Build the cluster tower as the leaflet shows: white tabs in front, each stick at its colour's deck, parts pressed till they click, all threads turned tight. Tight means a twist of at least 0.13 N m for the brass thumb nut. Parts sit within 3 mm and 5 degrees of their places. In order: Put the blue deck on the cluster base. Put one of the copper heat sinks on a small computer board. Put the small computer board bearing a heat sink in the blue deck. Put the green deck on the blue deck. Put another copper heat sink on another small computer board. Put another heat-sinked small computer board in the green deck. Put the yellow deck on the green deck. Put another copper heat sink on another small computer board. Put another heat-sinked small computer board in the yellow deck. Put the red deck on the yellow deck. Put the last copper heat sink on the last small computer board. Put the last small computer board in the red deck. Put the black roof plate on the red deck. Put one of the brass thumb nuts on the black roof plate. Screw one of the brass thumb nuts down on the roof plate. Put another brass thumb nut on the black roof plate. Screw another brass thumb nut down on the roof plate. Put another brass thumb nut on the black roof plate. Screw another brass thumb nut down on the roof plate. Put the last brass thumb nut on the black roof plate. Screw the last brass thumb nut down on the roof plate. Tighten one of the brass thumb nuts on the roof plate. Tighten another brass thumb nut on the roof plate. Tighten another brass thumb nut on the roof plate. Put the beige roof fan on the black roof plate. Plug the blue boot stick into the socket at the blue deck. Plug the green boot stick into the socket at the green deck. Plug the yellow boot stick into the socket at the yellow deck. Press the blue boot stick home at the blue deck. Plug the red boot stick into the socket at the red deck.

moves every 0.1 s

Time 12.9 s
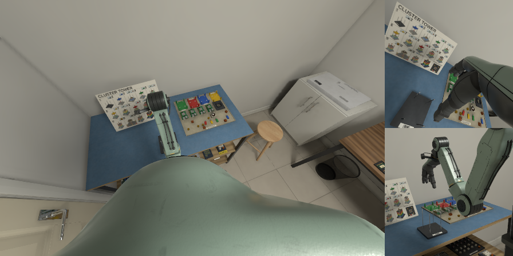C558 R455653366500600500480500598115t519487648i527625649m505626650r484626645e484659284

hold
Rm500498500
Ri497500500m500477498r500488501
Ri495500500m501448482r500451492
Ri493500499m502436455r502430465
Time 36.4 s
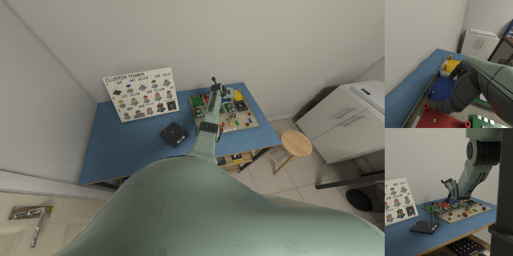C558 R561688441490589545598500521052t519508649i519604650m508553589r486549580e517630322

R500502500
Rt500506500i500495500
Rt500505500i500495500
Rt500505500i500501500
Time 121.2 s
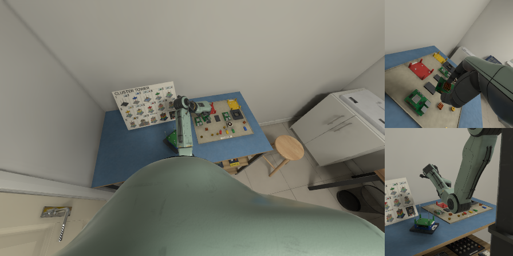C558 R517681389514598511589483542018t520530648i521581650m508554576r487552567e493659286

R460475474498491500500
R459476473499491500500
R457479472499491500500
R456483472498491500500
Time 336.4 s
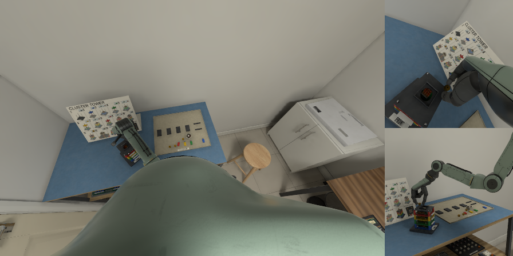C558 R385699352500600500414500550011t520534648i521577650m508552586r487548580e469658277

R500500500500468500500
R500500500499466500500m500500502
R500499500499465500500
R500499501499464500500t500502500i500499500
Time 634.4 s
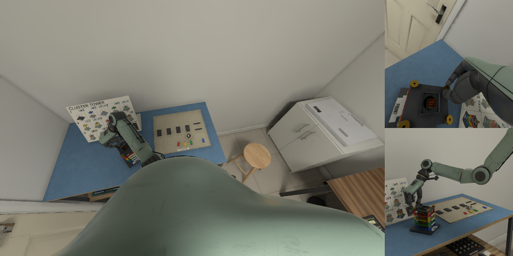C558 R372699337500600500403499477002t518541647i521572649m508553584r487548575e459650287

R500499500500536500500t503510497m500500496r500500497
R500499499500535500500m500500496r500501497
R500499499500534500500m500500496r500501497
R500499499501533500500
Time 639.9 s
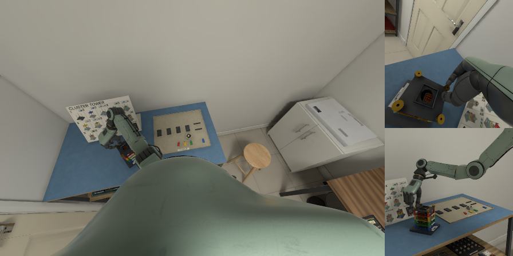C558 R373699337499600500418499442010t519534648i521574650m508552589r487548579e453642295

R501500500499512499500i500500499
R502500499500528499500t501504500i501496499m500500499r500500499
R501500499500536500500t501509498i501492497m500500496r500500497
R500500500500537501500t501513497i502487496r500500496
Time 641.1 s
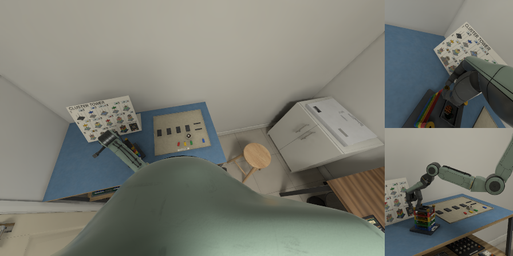C558 R373699338499600499431500572004t521539648i522571650m508553577r487550569e465659270

R501500500500532499500
R501500500500532499500r500502499
R501500500500532499500
R501499500500533499500
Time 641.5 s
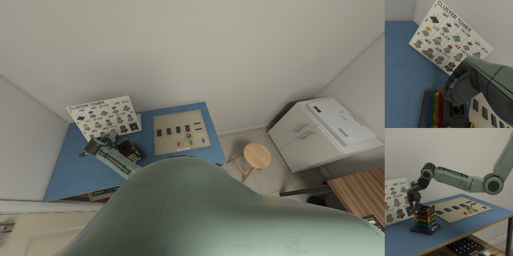C558 R373699337499600499473501596004t520539647i522571650m508554576r487552568e460658267

R501500500500535499500
R500500500500536499500
R500499499500537499500
R501499499500538500500
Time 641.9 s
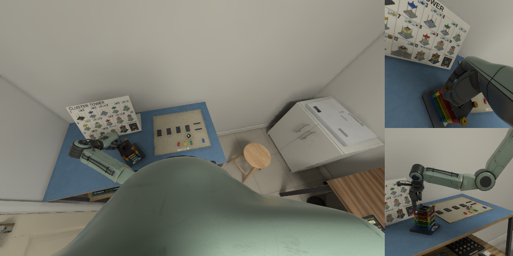C558 R373699337499600500529500596004t520539647i522571650m508554576r487552568e448651269

R501500500500538500500
R501499500500528499500
R501499499500512499500
Rt502512497i501489496
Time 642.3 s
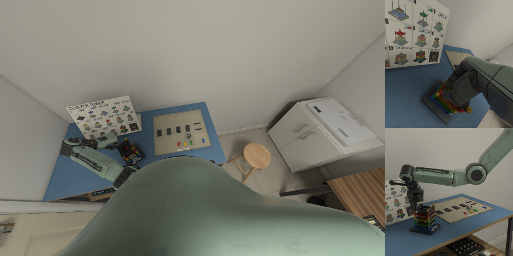C558 R373699337499600501558500581004t519539647i522570650m508554576r487552568e437643273

R501499499499500500500
hold
Rt502511497
Rt501505499i501495499
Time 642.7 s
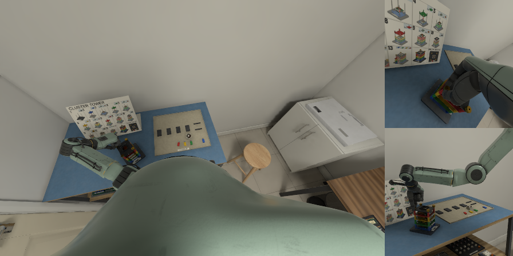C558 R373699337500600500558500581004t520539648i521571649m508554576r487552568e437642273

Rt500499500i501500500
Ri500501500
R500500500t500499500
Rt500499500i499500500
Rt500499500i500501500
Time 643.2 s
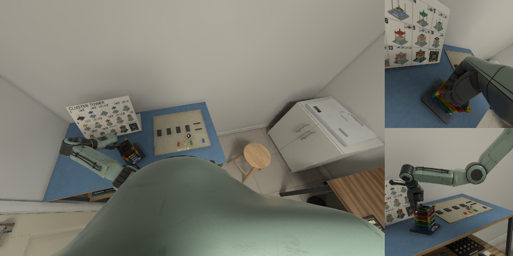C558 R373699337500600500558500581008t520537648i521573650m508554576r487552568e436642273

Rt500499500
hold
R500500500500490500500t500501500i499500499
R500500500500474500500
R501500500500464500500
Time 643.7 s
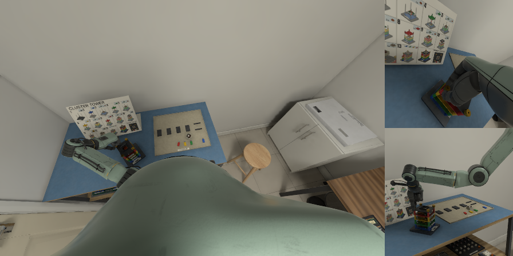C558 R373699337500600499542501591008t520537648i521573649m508554576r487552568e442647271

R501499500501462501500
R501499500501462501500
R500500500500463501500t500500501i500501501m500499514r500496512
R500500500500465501500t500502501i500504501
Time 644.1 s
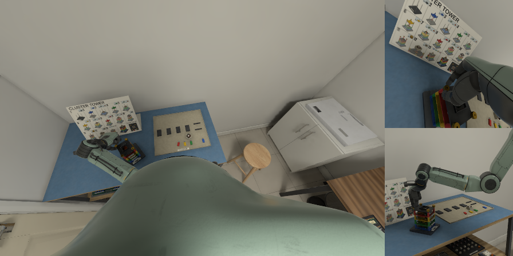C558 R372699337500600499486501599007t520537648i521574649m508553579r487550571e455656268

R500500500501466501500t500503501r500498509
R500500500501472501500t500505500
R500500500500487501500t499501500i499500500
R500500501499504501500t500505498i500495499m500500499r500500499
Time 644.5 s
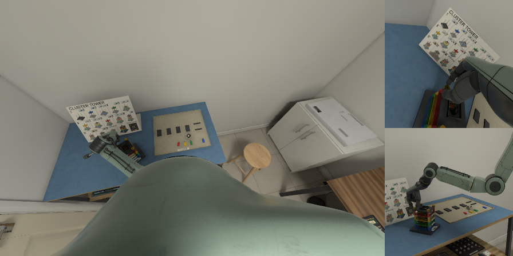C558 R372699337500600500451500587006t520540649i521577650m508553590r487548579e462659267

R499500501499520500500t500510497i501490498m500499496r500500497
R499500500500530500500t501514495i502487496r500500496
R499500500500535500500t501513496m500500496r500500496
R499499501500537500500t503514496m500500496r500500497
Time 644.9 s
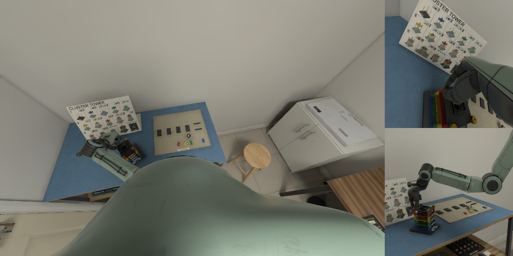C558 R373699337499600499488501599002t518541648i521572649m508552586r487548575e456656267

R499499501500537499500m500500496r500500497
R499499501500538499500m500500496r500500497
R499499501500539499500m500500496r500501497
R500499501500534499500m500500496r500501497
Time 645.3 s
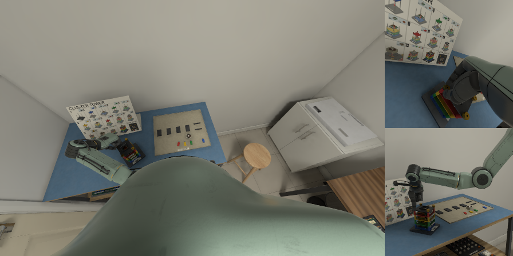C558 R373699337499600500544501590002t518541648i521572649m508552580r487549572e441647271

R500499501500519499500
Rt505514496i501491498m500501497r500501498
hold
hold
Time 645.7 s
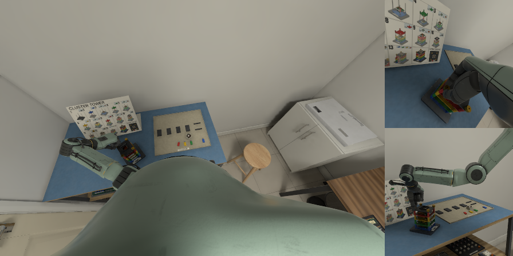C558 R373699337500600500558500581003t518541648i521572649m508553576r487550569e436642273

Rt503509498i501495498
Rt500502500i500499500m500500501
Rt499500500i500501500
Rt500499500
Ri500501499
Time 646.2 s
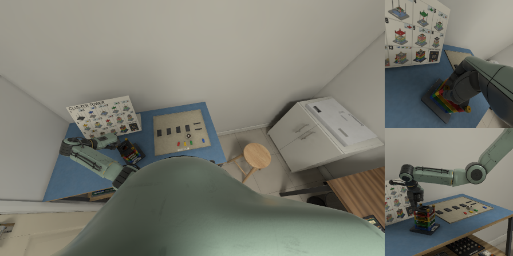C558 R373699337500600500558500581005t517539649i521573650m508553577r487550569e436642273

Rt501500500i500501500
Rt501499499i500502500
Ri500501500
Ri500499500
hold
R500500500500494500500
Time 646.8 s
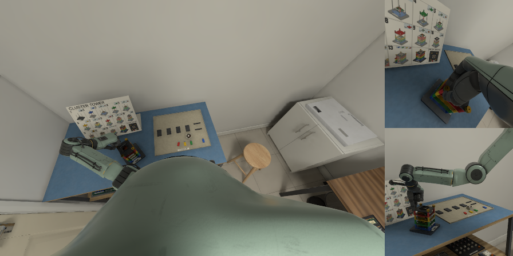C558 R373699337500600500557500582008t518537648i521574649m508553577r487550569e436642273

R500500500500479500500
R500500500500466501500
R501499500500462501500t500498500i499501500m500498504r500499504
R502499500501462501500r500499505
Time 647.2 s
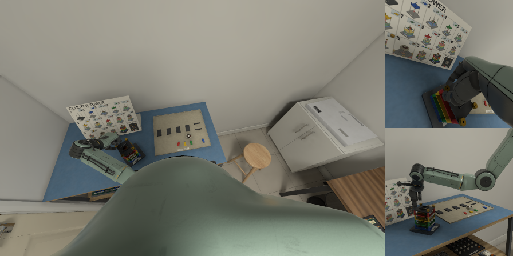C558 R372699337500600499519501598008t518537648i521574649m508553578r487550570e448651269

R501500500501463501500t502500501i500501501m499500512r500499510
R500501500501464501500t502504501i500498501
R499500500500465501500i500497501
R500500500500469501500t500505500i500494500
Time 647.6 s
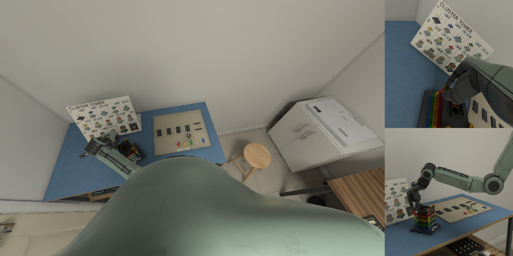C558 R373699337500600500459500591006t519539649i521573651m508553590r487549579e460658267

R500500500500483501500t500501500i501493500
R500500500500499501500t500503499i501496499
R500500500500516500500t500508498i501491497m500500498r500500498
R500501499500528500500t501514496i502487495m500499496r500500496
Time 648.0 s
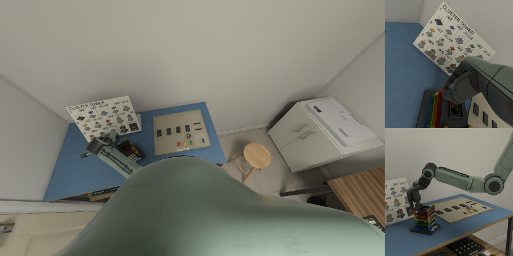C558 R373699337500600500466500594004t519539649i521571651m508553589r487549578e461658267

R500500499500533500500t501515495i502485494
R500500500499536500500t503515495i502486495m500500496r500500497
R500500500499537500500m501500496r500500497
R499499500500538499500t505514496m501500496r500500497
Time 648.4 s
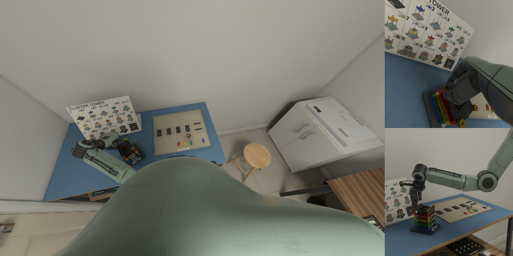C558 R373699337499600500519501598003t516540648i521571650m508552584r487549574e450653268

R499499500500539499500m500500496r500500497
R499499500500536499500t506515496m500500496r500501497
R500499500500523499500
Rt507515496m500500497r500501497
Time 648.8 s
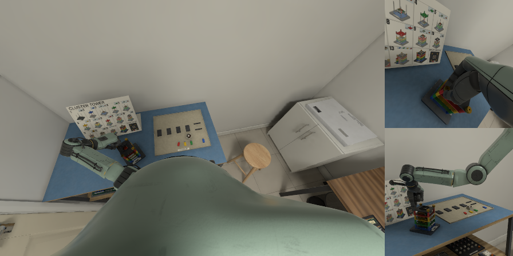C558 R373699337499600501558500581003t516540648i521570650m508552579r487550570e438643273

hold
Rm500501497r500501498
hold
hold
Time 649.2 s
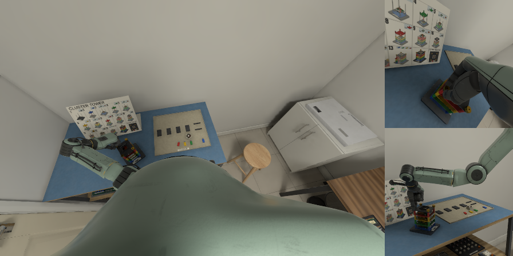C558 R373699337500600500558500582003t517540648i521570650m508553576r487551568e437643273

hold
R499499500
hold
hold
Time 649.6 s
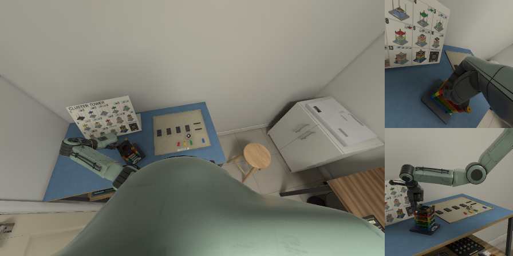C558 R372699337500600500558500582003t517540648i521570650m508554576r487551568e436642273

Rt505511497i501490497r500501499
Rt502504499i501497499r500501500
Rt500499500i500500499r500499500
Ri500501500r500499501
Rt500499500
hold
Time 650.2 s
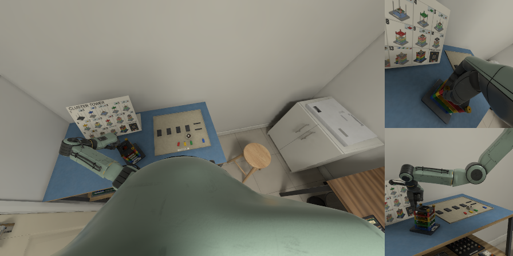C558 R372699337500600500558500582006t517538649i521573650m508553576r487551568e436642273

Rt500497500i499502500
Rt500496500i499504499
hold
Rt501499500i500503500m500501504r500499504
R501500500500498500500t502500500m500499505r500499506
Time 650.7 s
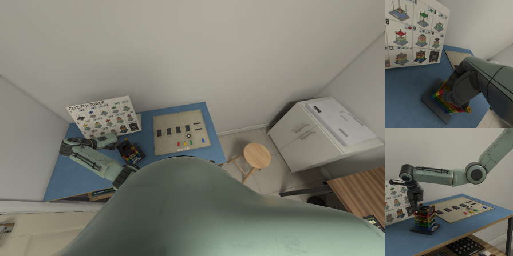C558 R372699337500600500558500582012t517534649i521577650m508554577r487550569e436642273

R500500500500484500500m500499509r500498508
R500500500500470500500m500499507r500499506
R502500499500464500500m499501505r500499505
R502500500500463500500m499500503
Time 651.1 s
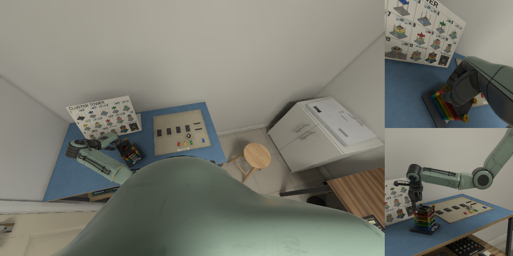C558 R372699337500600500524500597012t519534649i521578650m508553586r487548578e446650269

R501500500500463501500m500500504
R499500500500463501500t501504500i500496500
R500500500501465501500t501505500i500495500m500500502
R500500500501466501500i500495500
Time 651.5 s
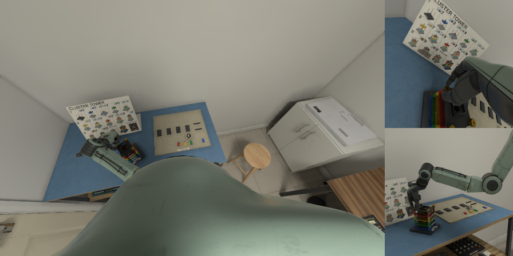C558 R372699337500600500470500595007t519538649i521575650m508552590r487548579e459657267

R501500500500476501500t500504500i500495500
R501499501500492501500t500499500i500499500
R500500500500510501500t500504499i501494498m500500499r500500499
R499501500499524500500t501510497i502489496m500500496r500500497
